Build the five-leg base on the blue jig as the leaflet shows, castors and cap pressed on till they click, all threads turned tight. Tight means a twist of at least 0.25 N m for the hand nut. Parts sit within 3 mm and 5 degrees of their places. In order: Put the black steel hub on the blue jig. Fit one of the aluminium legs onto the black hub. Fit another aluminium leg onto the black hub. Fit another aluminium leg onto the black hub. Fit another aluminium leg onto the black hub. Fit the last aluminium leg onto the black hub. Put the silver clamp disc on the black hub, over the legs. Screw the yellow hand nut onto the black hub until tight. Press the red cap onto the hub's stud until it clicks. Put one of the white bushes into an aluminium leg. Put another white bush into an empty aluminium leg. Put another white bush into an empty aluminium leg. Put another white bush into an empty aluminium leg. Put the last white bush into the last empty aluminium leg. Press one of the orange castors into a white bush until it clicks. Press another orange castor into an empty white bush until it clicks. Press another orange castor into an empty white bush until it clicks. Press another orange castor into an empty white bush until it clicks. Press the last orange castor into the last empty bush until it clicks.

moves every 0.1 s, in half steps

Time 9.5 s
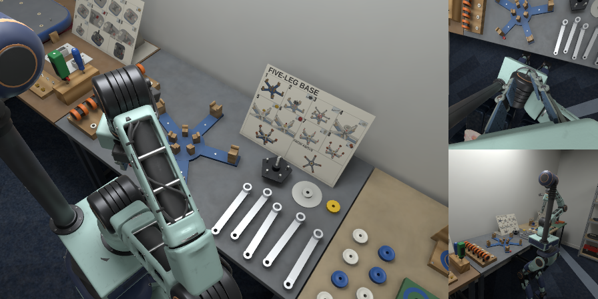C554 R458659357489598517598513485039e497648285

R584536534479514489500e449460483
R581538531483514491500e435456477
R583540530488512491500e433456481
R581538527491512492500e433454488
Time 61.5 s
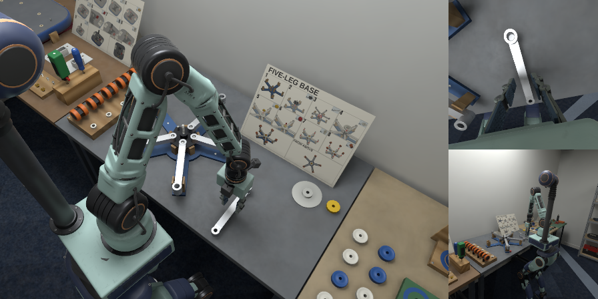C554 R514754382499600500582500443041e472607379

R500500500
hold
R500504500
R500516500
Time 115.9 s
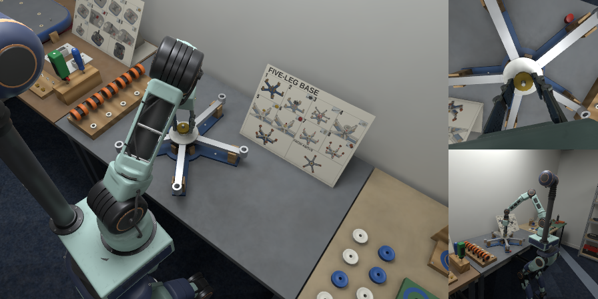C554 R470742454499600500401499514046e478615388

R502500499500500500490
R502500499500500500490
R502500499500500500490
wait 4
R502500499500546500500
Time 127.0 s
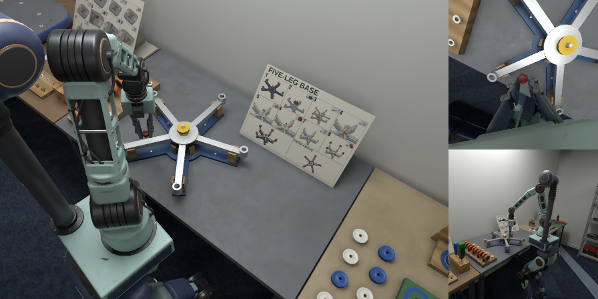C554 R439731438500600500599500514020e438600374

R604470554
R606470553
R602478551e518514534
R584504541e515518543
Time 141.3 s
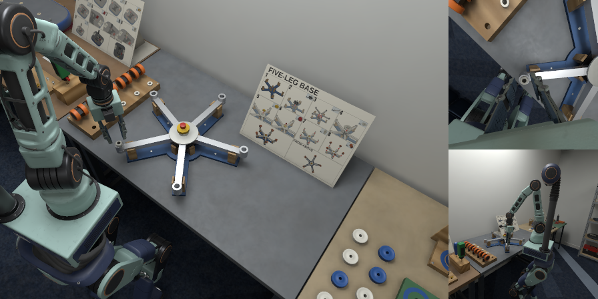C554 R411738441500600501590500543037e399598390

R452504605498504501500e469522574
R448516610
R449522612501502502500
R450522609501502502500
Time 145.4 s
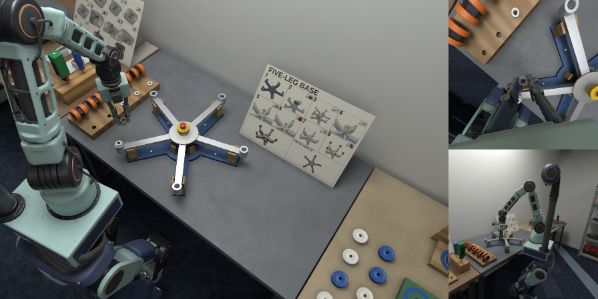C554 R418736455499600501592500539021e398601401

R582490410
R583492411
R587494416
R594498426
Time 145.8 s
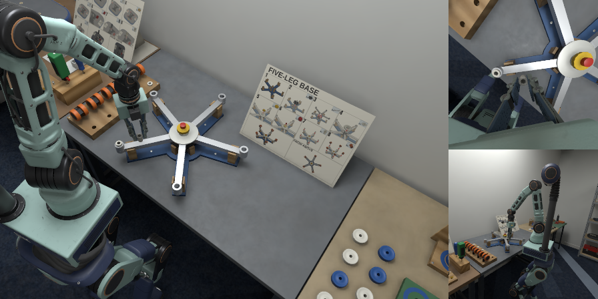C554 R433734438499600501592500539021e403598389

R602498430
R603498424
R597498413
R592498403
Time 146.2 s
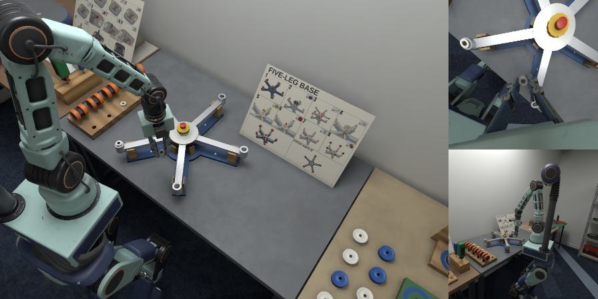C554 R457734418499600501592501539021e409597386

R581498398
R562500400
R548504408
R528516441
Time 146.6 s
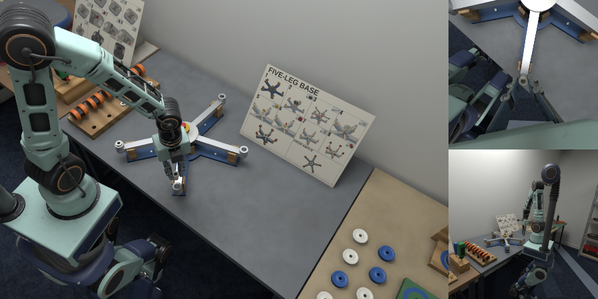C554 R469734397499600501592500539021e413597382

R511526474
R502520493
hold
hold
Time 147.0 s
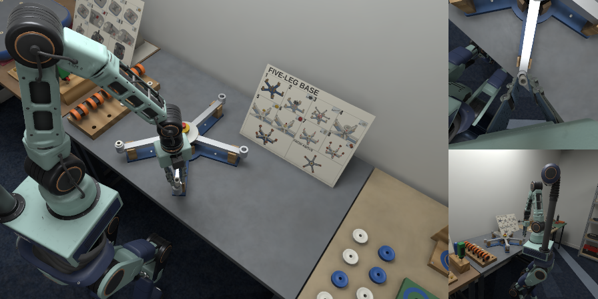C554 R469737395500600500592500539021e416598385

hold
hold
R499502498
R496504495
R498510497
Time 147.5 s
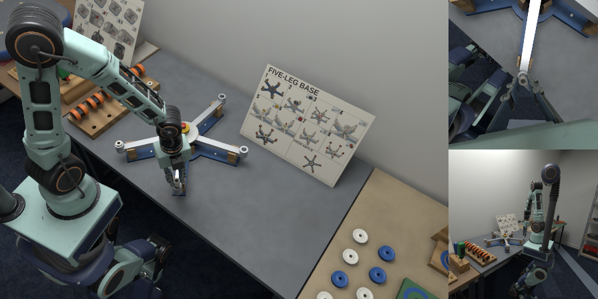C554 R469738395500600500592500539021e416598385

R499514498
R498522501
R500528500
R500524500
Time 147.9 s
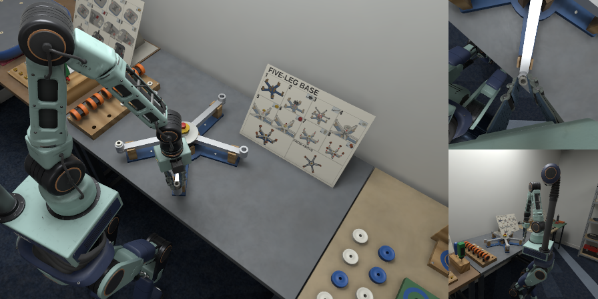C554 R469743395499600500592501539021e419600389

R500512500
R500504500
hold
hold
R500500500500500500514
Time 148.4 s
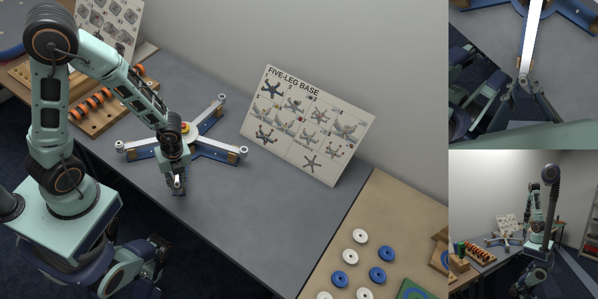C554 R469744395500600500592500539021e421600390

hold
hold
hold
hold
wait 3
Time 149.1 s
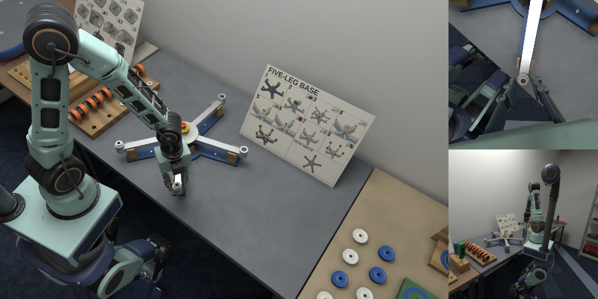C554 R468744395500600500592500539035e421600390

R500480503
R497462512500500500503
R484462548
R468476587
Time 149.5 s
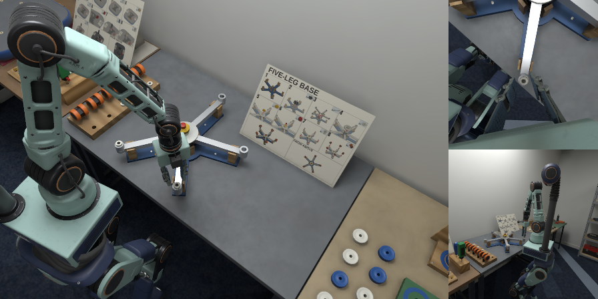C554 R467738399500600500592500539038e415598386

R447490606
R429500604e471500525
R419504599
R415506597
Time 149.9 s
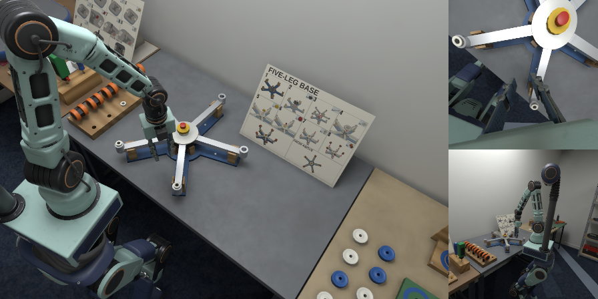C554 R453737423500600499592500539038e409598391

R421506598
R427506606
R431506608
R431508608
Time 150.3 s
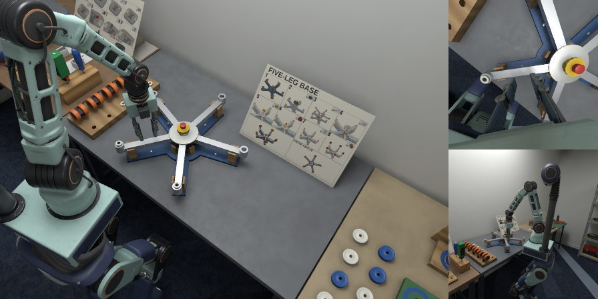C554 R438738445501600499592500539038e404601400

R430510606
R431512608
R431514608e466534564
R431514608503502500500
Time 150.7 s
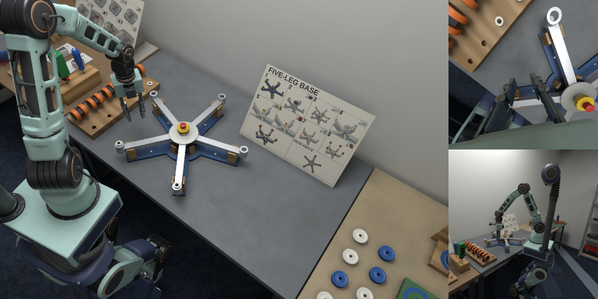C554 R423741469500600499592500539038e397607414

R431514608
R433514606
R437516598
R445518587
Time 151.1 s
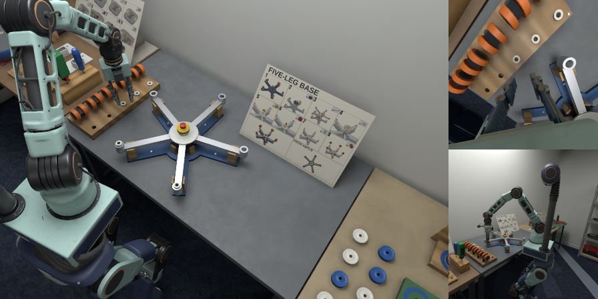C554 R409744492501600499592500538038e390617428

R465524557
R487528525
R498520507
hold
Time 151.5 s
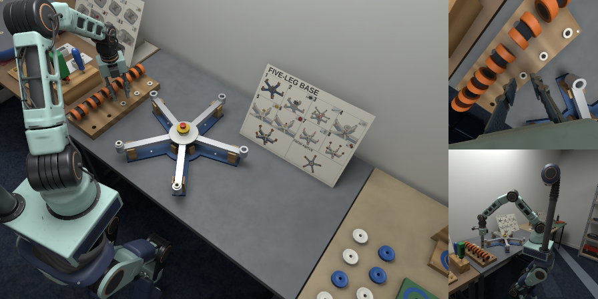C554 R404749500501600500592499538038e388623434

hold
hold
hold
R502514499498500501500
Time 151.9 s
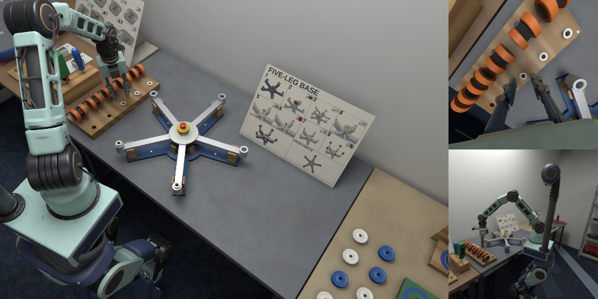C554 R404749500501600500592499538038e388623434

R502528499
R500536500
R500534500
R502530499
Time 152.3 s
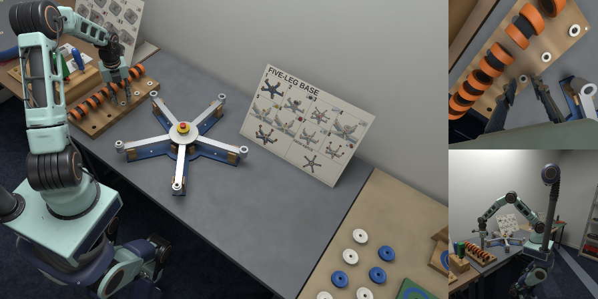C554 R404756500500600499592500538038e389626437

R500522500
R500512500
Re496502501
R500500500501500502462
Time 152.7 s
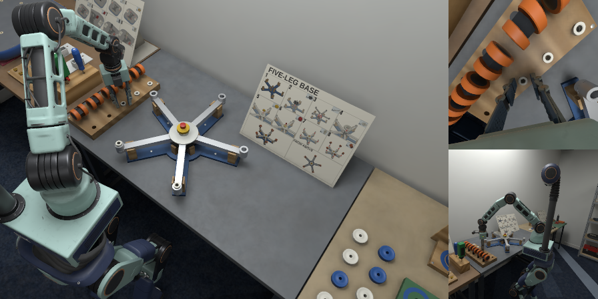C554 R404759500500600500592500538038e389628438

hold
hold
hold
hold
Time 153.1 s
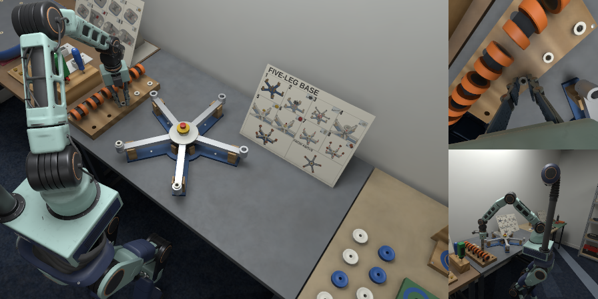C554 R404759500499600500592501538021e389628438

hold
hold
hold
R500482500
R500460500
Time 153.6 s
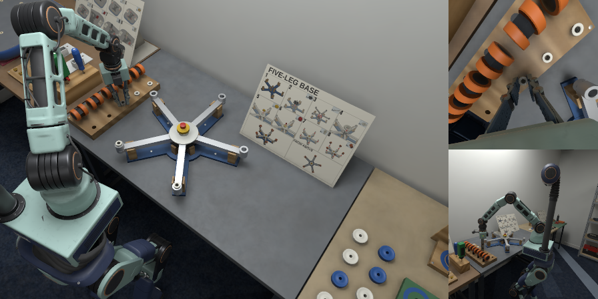C554 R404757500499600500592501538021e389627437

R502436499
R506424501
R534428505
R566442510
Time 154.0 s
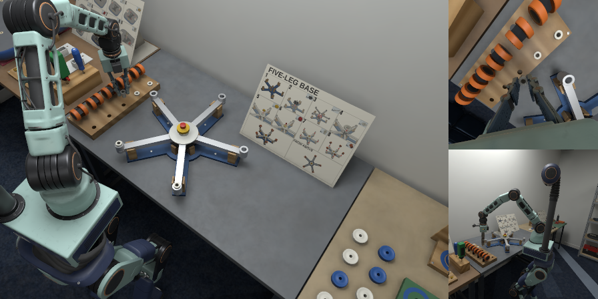C554 R409741500500600500592500538021e390620431

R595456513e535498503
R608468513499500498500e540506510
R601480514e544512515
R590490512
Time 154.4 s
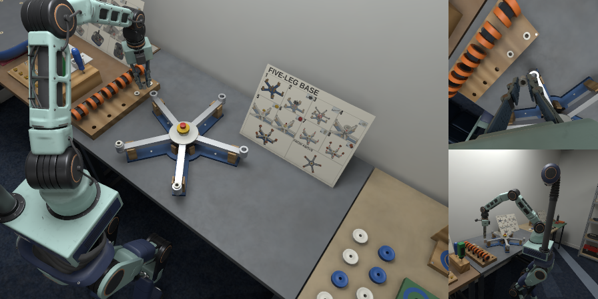C554 R429735502500600499592501538020e399621432

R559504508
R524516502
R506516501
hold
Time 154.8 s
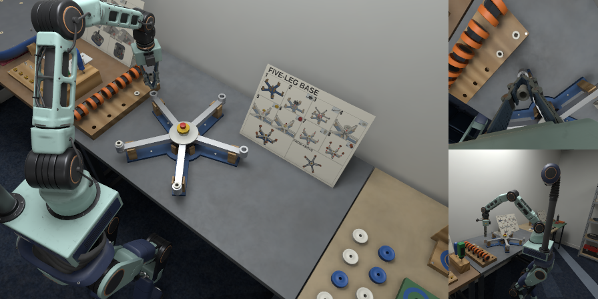C554 R437737503500600499592500538013e403623435

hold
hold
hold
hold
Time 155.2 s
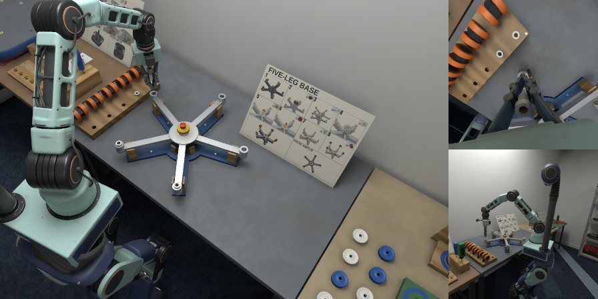C554 R437737503500600500592500538008e403623435

R518502504
R538506511
R559518515
R573532517
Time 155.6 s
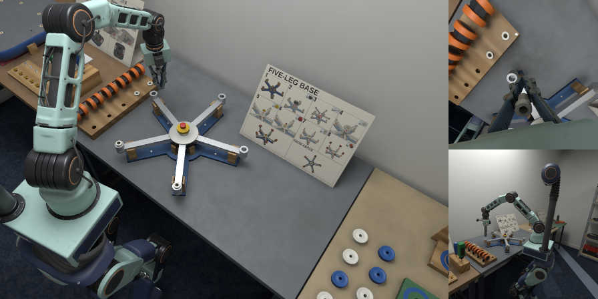C554 R446739505500600499592500538008e408626437

R569554515
R555574513
R547582512503500498500
R543580510
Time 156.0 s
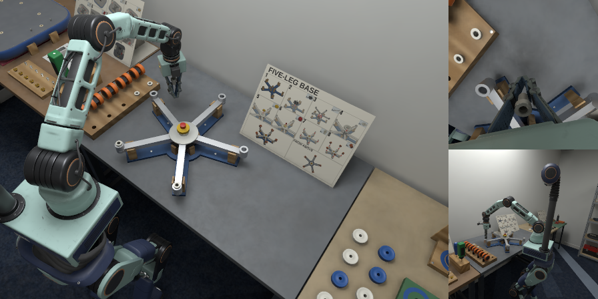C554 R459755508500600499592500538008e417638444

R529566508
R514550505
R504532502e500520510
R500524500500500500510e495514506
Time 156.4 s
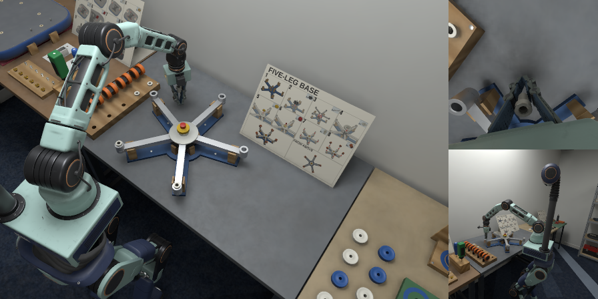C554 R462765509500600500592500538008e420646448

R499514498500500500507
hold
hold
R500498500500500500503
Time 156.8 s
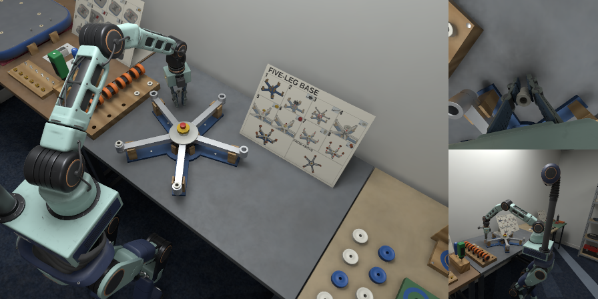C554 R462766509500600500592500538018e420647448

hold
hold
hold
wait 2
R499484498
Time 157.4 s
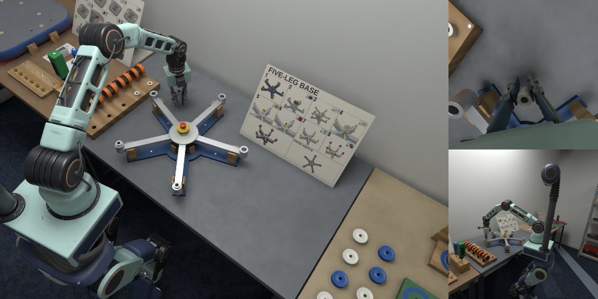C554 R462766509500600500592500538021e420647448

R498462497
R496442495
R497430492
R496426491
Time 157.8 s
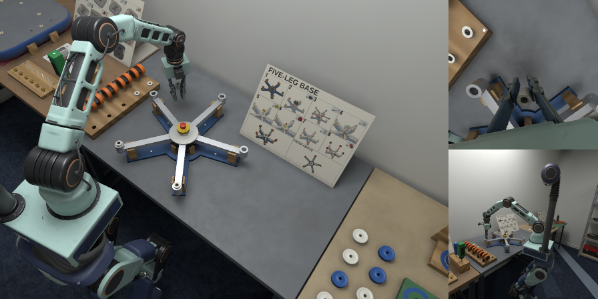C554 R461753507500600500592499538021e419639445

R492428486500498500500
R481444469498492501500
R471464452498486501500
R464482442500482500500
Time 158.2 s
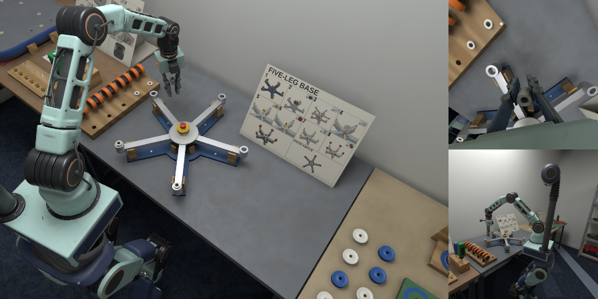C554 R456742500500600501589500545021e415628437

R460496437500480500500
R462504441498482501500e479464469
R470508450498484501500
R483516471497490500500
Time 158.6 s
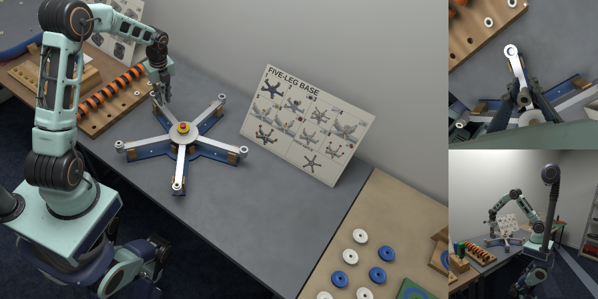C554 R448743488500600501583499556021e411619429

R493522488
R498518497
hold
hold
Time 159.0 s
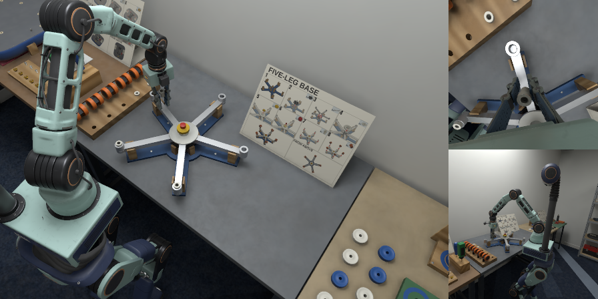C554 R448746487500600500582500557021e411620430

hold
R499502498500498500508
R496502498
R496504498
R497508500
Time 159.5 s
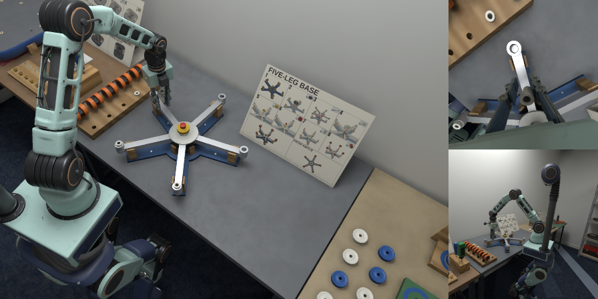C554 R447746487500600500582500557029e411620430

R500520500
R500528500
R500534500
R500536500
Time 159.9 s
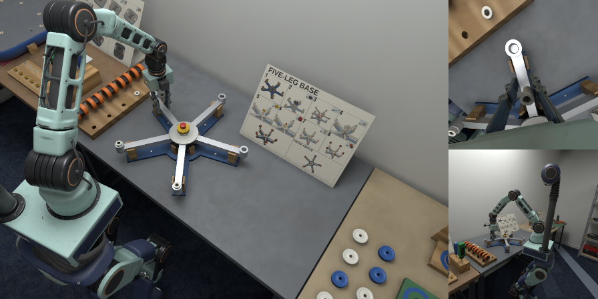C554 R447752487500600500582500557029e412622432

R503538500
R500536500
R500526500
R500518500
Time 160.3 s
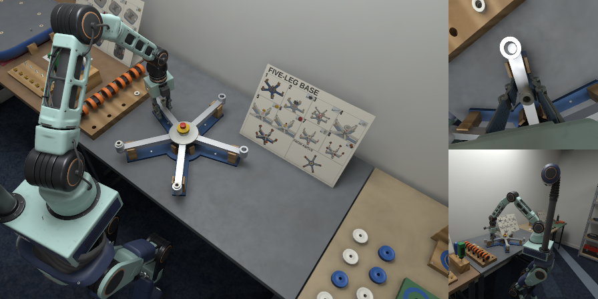C554 R447759487500600500582500557029e413626436

R500514500
R500512500
hold
R500502500
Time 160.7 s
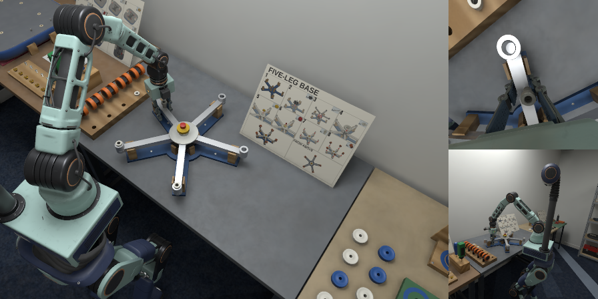C554 R447762487500600500582500557029e414627437

hold
hold
R500502500500502500500
R500504500
hold
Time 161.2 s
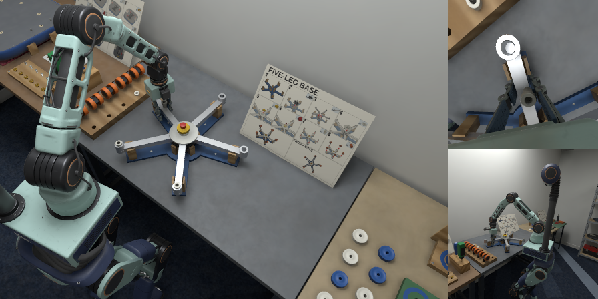C554 R447762487500600500582500557029e414628437

R500500500501500502516
hold
R500500500
hold
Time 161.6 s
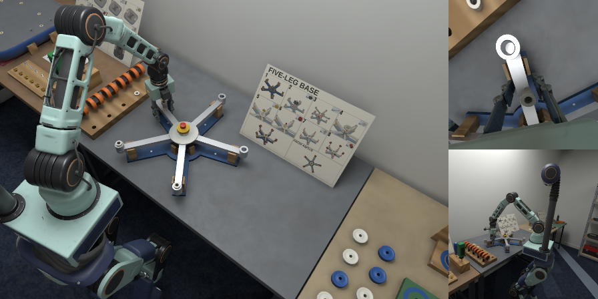C554 R447762487499600501582500557045e415627437

R500498500
R501484502
R504470505
R506458505497500500500
